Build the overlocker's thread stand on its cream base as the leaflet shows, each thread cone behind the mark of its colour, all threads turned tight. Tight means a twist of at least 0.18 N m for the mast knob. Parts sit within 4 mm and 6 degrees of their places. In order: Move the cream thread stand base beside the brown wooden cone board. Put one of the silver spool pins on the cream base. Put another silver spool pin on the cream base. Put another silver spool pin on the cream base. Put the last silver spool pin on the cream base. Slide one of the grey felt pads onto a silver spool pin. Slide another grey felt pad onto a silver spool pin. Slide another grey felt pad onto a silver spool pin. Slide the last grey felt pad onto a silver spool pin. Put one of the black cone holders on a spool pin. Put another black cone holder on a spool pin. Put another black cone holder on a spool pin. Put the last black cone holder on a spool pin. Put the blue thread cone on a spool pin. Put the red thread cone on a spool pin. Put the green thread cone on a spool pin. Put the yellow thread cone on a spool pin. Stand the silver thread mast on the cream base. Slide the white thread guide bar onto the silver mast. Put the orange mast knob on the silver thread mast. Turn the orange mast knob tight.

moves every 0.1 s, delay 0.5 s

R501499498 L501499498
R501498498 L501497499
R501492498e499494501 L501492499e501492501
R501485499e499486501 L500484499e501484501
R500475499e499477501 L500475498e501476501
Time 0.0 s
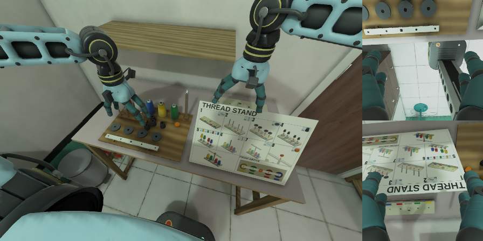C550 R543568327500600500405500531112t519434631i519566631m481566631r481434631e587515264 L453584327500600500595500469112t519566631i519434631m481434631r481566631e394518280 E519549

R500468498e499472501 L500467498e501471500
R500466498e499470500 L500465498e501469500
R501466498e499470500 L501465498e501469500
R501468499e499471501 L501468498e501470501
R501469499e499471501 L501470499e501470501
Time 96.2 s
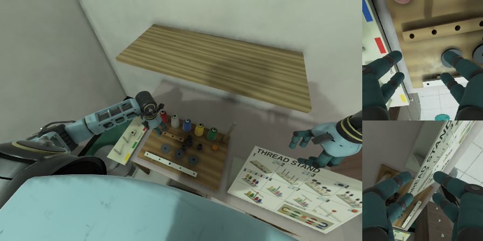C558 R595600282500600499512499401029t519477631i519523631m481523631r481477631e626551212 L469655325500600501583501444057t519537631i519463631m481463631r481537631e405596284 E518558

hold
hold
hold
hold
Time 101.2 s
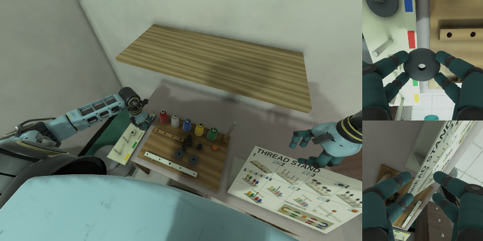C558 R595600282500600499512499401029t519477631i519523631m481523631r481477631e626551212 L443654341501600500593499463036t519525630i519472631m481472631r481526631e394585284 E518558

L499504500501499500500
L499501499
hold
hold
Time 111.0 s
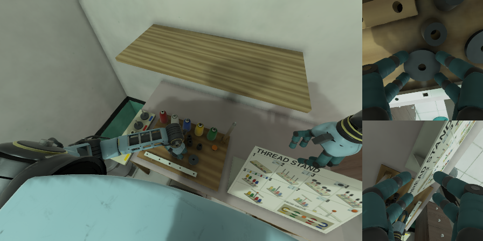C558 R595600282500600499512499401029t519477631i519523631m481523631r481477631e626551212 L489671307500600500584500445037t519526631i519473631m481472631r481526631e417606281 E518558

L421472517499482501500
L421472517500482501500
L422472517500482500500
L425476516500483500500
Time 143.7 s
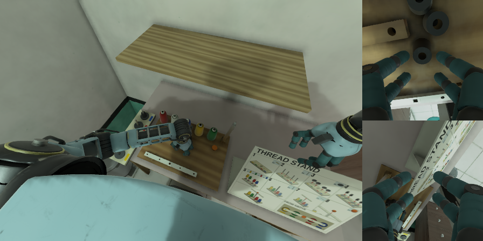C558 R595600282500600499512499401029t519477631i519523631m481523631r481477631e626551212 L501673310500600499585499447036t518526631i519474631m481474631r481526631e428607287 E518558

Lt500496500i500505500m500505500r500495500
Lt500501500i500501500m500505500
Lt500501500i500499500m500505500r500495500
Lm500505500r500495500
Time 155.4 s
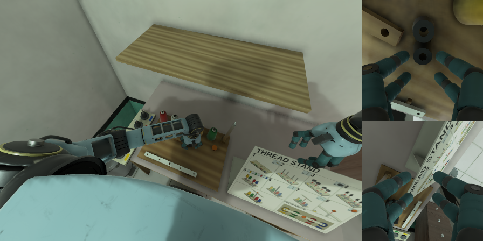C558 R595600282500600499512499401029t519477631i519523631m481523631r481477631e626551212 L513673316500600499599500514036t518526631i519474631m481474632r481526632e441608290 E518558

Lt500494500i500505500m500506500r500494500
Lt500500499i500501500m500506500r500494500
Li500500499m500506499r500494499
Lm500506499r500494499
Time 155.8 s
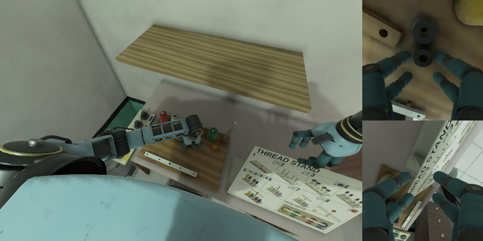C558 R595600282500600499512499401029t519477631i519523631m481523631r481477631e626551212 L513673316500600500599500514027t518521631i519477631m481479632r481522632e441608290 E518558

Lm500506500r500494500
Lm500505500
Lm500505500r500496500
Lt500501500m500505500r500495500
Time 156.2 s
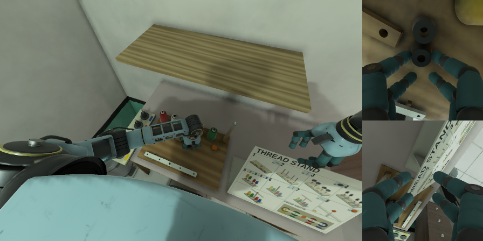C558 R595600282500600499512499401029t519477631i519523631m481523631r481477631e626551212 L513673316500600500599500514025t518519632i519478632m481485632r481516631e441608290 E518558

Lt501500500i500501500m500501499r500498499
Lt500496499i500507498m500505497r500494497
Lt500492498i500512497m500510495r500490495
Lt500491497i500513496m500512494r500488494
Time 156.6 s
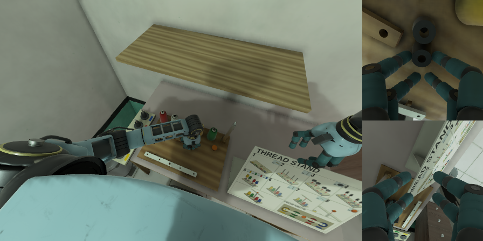C558 R595600282500600499512499401029t519477631i519523631m481523631r481477631e626551212 L513673316500600499599500514027t518520631i519477631m481491631r481510631e441608290 E518558

hold
hold
L497485499i500512496m500511495
L492471497
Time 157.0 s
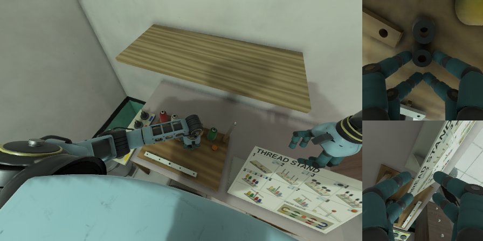C558 R595600282500600499512499401029t519477631i519523631m481523631r481477631e626551212 L513673316500600499599500514025t519520631i519479631m481494630r481507630e441608290 E518558

L473464492500502500500
L451467485500503500500e449494495
L433474480500504500500e432490488
L422479478500504500500
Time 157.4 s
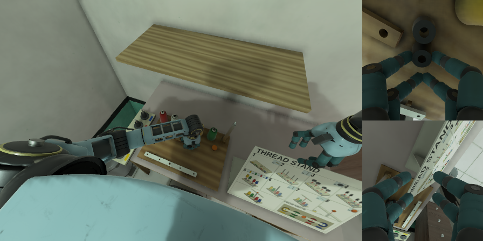C558 R595600282500600499512499401029t519477631i519523631m481523631r481477631e626551212 L513673316500600499599500514023t519519630i519480630m481495630r481506630e441608290 E518558

L417482480500504500500
L415483483500505501500
L414484489499505501500
L414484494499505501500
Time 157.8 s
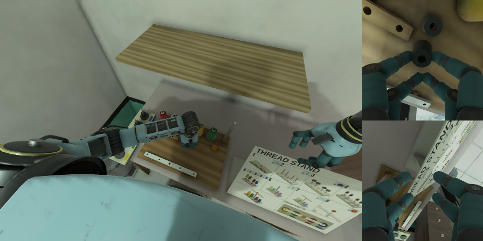C559 R595600281500600499512499401029t519477631i519523631m481523631r481477631e625551212 L504663313501600500599499512023t519519630i519480630m481495630r481506630e428606289 E518558

L414484500499505501500
L414484506500505501500
L415484512500505501500
L417483517500505501500
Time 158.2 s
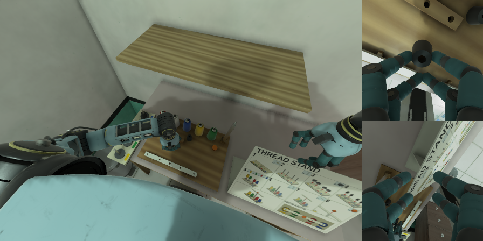C558 R595600282500600499512499401029t519477631i519523631m481523631r481477631e626551212 L481658308501600501600499508023t519519630i519480630m481495630r481506630e404596284 E518558

L420484521500505501500
L425485523500504500500
L439493520500503500500
L455500515
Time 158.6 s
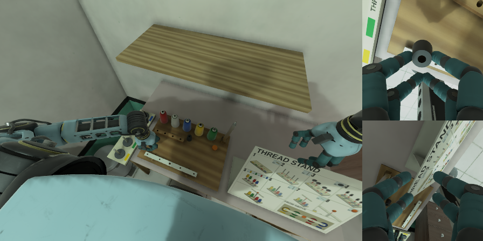C558 R595600282500600499512499401029t519477631i519523631m481523631r481477631e626551213 L455653308501600500600499503023t519519630i519480630m481495630r481506630e385571280 E518558

L473504508500501501500
hold
hold
hold
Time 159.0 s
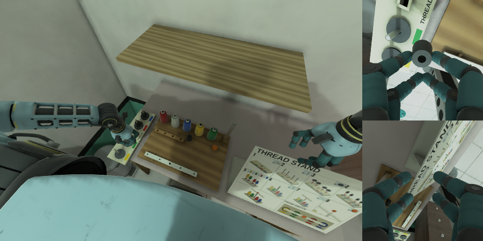C558 R595600282500600499512499401029t519477631i519523631m481523631r481477631e626551213 L431649314501600500600499497023t519519630i519480630m481495630r481506630e382545278 E518558

L500500499
hold
hold
hold
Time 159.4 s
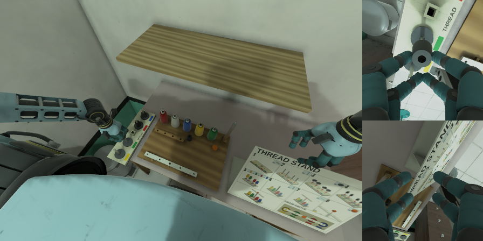C558 R595600282500600499512499401029t519477631i519523631m481523631r481477631e626551213 L422650317501600499600499496023t519519630i519480630m481495630r481506630e382542278 E518558

L501500499
hold
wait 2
L501501499
L501503499
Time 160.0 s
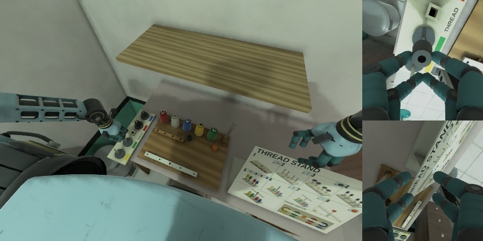C558 R595600282500600499512499401029t519477631i519523631m481523631r481477631e626551213 L422650317500600500600500496023t519519630i519480630m481495630r481506630e382543278 E518558

L501506499
L501506499
L501505498
hold
hold
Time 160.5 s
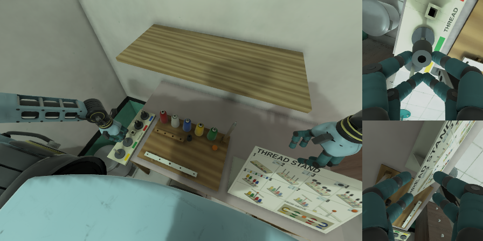C558 R595600282500600499512499401029t519477631i519523631m481523631r481477631e626551213 L422650317500600500600500496023t519519630i519480630m481495630r481506630e382543278 E518558

L500500499
hold
hold
L499510499
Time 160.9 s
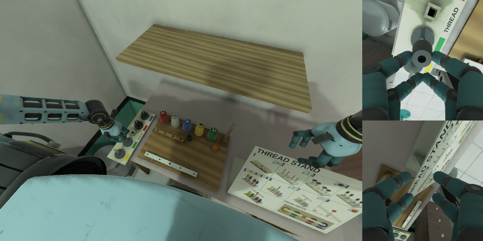C558 R595600282500600499512499401029t519477631i519523631m481523631r481477631e626551213 L423652317500600500600500496023t519519630i519480630m481495630r481506630e382545278 E518558

L499520499
L499532499
L499538499
L499536499
L500529499t500495499i500510497m500508496r500492496
L500518499t500498500i500503499m500503499r500497499
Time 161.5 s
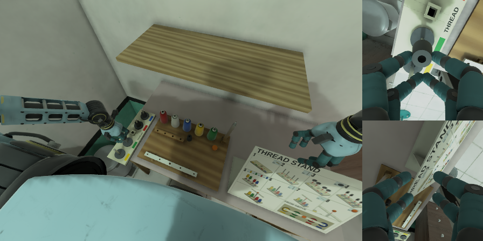C558 R595600282500600499512499401029t519477631i519523631m481523631r481477631e626551213 L422654317500600500600500496023t519519630i519480630m481495630r481506630e381548278 E518558

Lt500501500i500499500m500499500r500501500
Lt500503500i500497500m500497500r500503500
L500501499t500505500i500495500m500495500r500505500
Lt500509500i500491500m500483500r500516500
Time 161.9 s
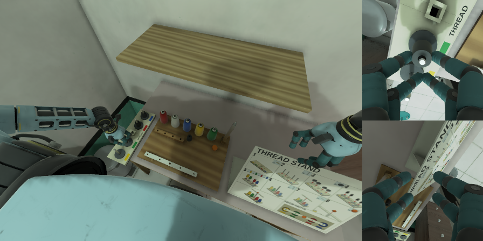C558 R595600282500600499512499401029t519477631i519523631m481523631r481477631e626551212 L422664317500600499600500496023t519519630i519480630m481495630r481506630e382558278 E518558

Lt500505500i500494500
Lt500501500i500500501m500487500r500512500
Lt500498500i500503500r500506500
hold
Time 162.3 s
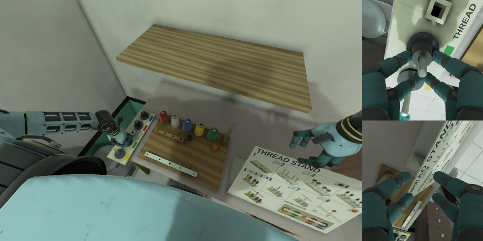C558 R595600282500600499512499401029t519477631i519523631m481523631r481477631e626551213 L422668317500600499600500496027t519521631i519477631m481493630r481508630e382560278 E518558

Li500502500
hold
hold
L500486499
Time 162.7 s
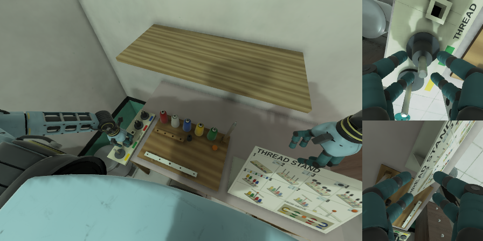C558 R595600282500600499512499401029t519477631i519523631m481523631r481477631e626551213 L422668317500600500600500496039t519527631i519472631m481478631r481522631e382560278 E518558

L500471499
L500456499
L504449499t500501500i500499500m500498500r500502500
L522456501498503500500
L543469502497506500500
L563486505495509500500
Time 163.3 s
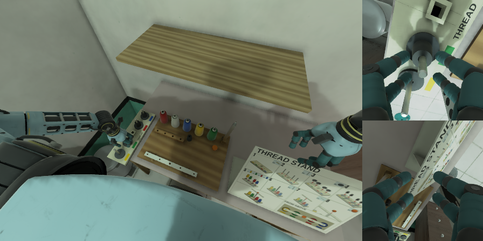C558 R595600282500600499512499401029t519477631i519523631m481523631r481477631e626551213 L422666317500600500600500496034t519525631i519475631m481476631r481524631e382558278 E518558

L574498506495511500500
L579505507495511500500
L581508507495511501500
L583510506495512501500
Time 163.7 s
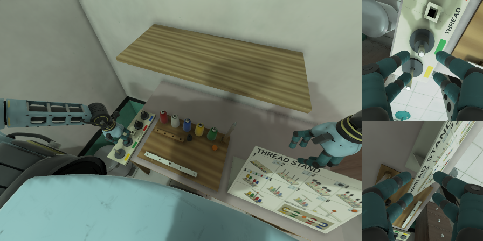C558 R595600282500600499512499401029t519477631i519523631m481523631r481477631e626551213 L425653317500600499600500495035t519526631i519474631m481474631r481526631e382549279 E518558

L584510506495512501500
L585510506495512501500
L584510506495512502500
L583510506496512502500
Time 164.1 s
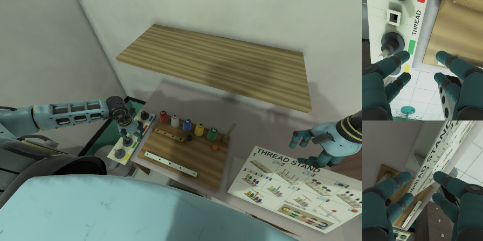C558 R595600282500600499512499401029t519477631i519523631m481523631r481477631e627551213 L447652319500600494599499484036t519526631i519474631m481474631r481526631e389576282 E518558

L582510506496512502500
L581509505496512501500
L575510505496511501500
L560512503497509500500
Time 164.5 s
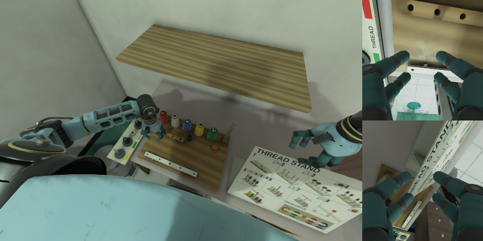C558 R595600282500600499512499401029t519477631i519523631m481523631r481477631e626551212 L471655321497599488596500473036t519526631i519474631m481474631r481526631e410595291 E518558

L541515502498506500500
L522513501
hold
L502504500501501499500
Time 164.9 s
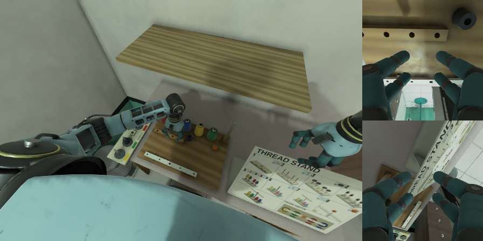C559 R595600281500600499512499401029t519477631i519523631m481523631r481477631e626551212 L496659324492598483592500461036t519526631i519474631m481474631r481526631e435600299 E518558

L500501499
hold
hold
L498510499
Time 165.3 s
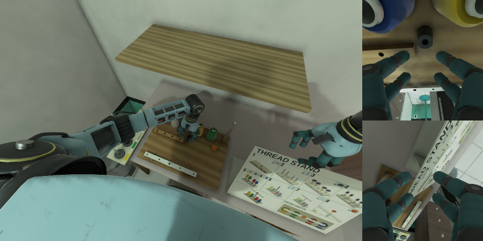C559 R595600281500600499512499401029t519477631i519523631m481523631r481477631e625551212 L509663324490598481589500455036t519526631i519474631m481474631r481526631e446600301 E518558

L498520499
L498526499
L498525499
L498517499
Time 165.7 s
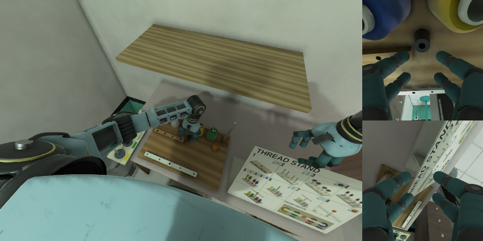C559 R595600281500600499512499401029t519477631i519523631m481523631r481477631e626551212 L510663325491598481589500454036t519526631i519474631m481474631r481526631e447600301 E518558

hold
hold
L499501500t500496500i500505500m500504500r500496500
hold
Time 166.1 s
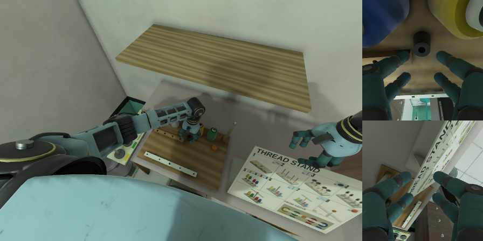C558 R595600281500600499512499401029t519477631i519523631m481523631r481477631e626551212 L510669324490598481589500454036t519526631i519474631m481474631r481526631e448601300 E518558

Lt500496500i500505500m500504500r500496500
Lt500496500i500505500m500504500r500496500
Lt500496500i500505500m500504500r500496500
Lt500496500i500505500m500504500r500496500
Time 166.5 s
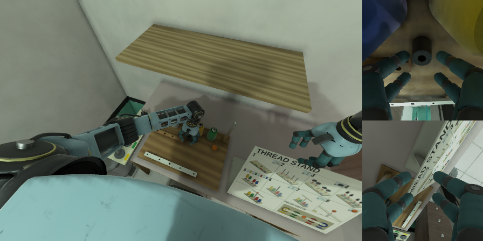C559 R595600281500600499512499401029t519477631i519523631m481523631r481477631e626551212 L509672324491598481589500454036t519526631i519474631m481474631r481526631e449601299 E518558

Lt500501501i500499500m500504501r500496501
Lt500502500i500500499m500504500r500496500
Lm500504500r500496500
Lm500505500r500495500
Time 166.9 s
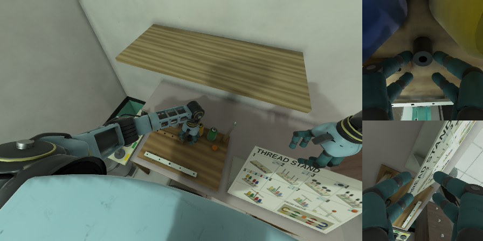C559 R595600281500600499512499401029t519477631i519523631m481523631r481477631e626551212 L510672324491598481589500454025t519521631i519480631m481478631r481521631e449601299 E518558

Lm500505500r500495500
Lm500504500r500495500
Li500499500m500505500r500495500
Lm500505500r500495500
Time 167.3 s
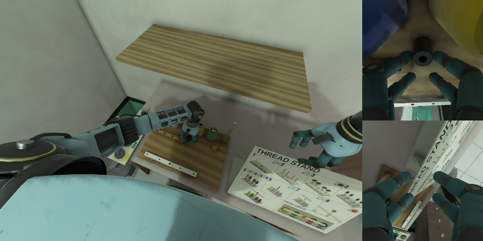C558 R595600281500600499512499401029t519477631i519523631m481523631r481477631e626551212 L510672325491598482589500454026t519522631i519479631m481483631r481517631e449601299 E518558

Lm500505500r500495500
Lm500505500r500495500
Lt500499500m500501500r500499500
Lt500496499i500506499m500505498r500495498
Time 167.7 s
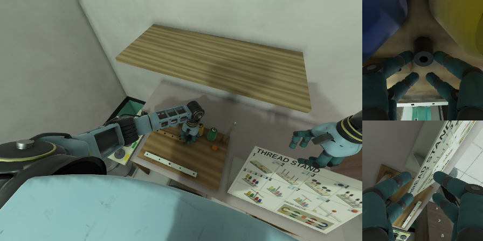C559 R595600281500600499512499401029t519477631i519523631m481523631r481477631e626551212 L510672324491598482589500454026t519523631i519480631m481488631r481512631e449601299 E518558

Lt500495500i500504500m500503500r500497500
hold
Lt500498499i500503499m500504498r500496498
Lt500496498i500509497m500509495r500491495
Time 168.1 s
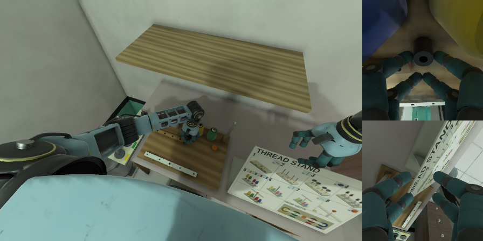C559 R595600281500600499512499401029t519477631i519523631m481523631r481477631e626551212 L510672324491598482589500454027t519522631i519479631m481492631r481507631e449601299 E518558

Lt500493497i500514495m500513493r500487493
hold
Lt500492498m500513494r500487494
Li500512496
hold
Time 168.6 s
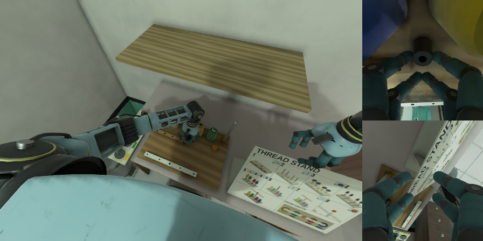C558 R595600281500600499512499401029t519477631i519523631m481523631r481477631e626551212 L510672325491598482589500454023t519520631i519480631m481494631r481506631e449601299 E518558

hold
hold
hold
L498499499
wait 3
L496485499500499500500
L490471498500498500500e484499502
L470464493500495500500e462501498
L448466486500491500500
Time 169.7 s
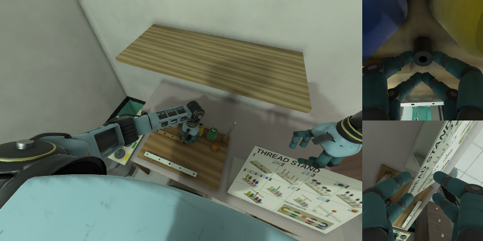C559 R595600281500600499512499401029t519477631i519523631m481523631r481477631e626551212 L509672324491598482589500454022t519520631i519481631m481494631r481505631e449601299 E518558

L429473481499487500500
L419478478499485500500
L414482477499484500500
L413484477499484501500
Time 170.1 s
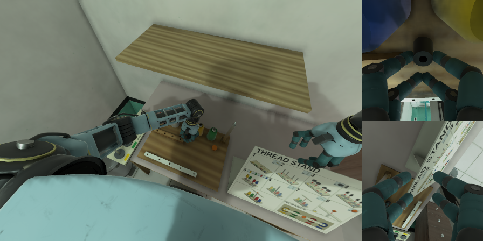C559 R595600281500600499512499401029t519477631i519523631m481523631r481477631e626551212 L507666324491598482590500456022t519520631i519481631m481494631r481505631e444601299 E518558

L413484476499484501500
L414484476499485501500
L414484476499485501500
L413484476499485501500
